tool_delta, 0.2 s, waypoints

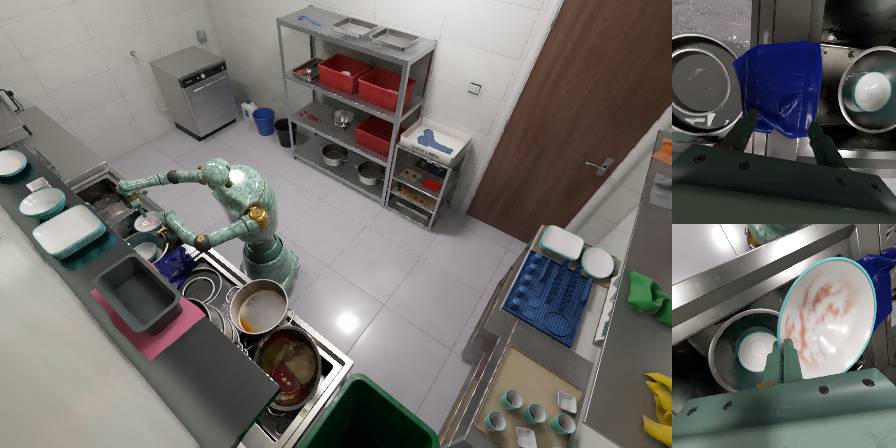R -1230 1586 1407, 30 91 -28, 56 -41 -72, 2. L -963 1559 1151, -22 95 -20, -69 0 72, 70. Base. Camera 2499, 1 76 65, 100 -1 0

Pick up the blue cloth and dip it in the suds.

R500501499500500500498 L500499500500500500500 B505497500
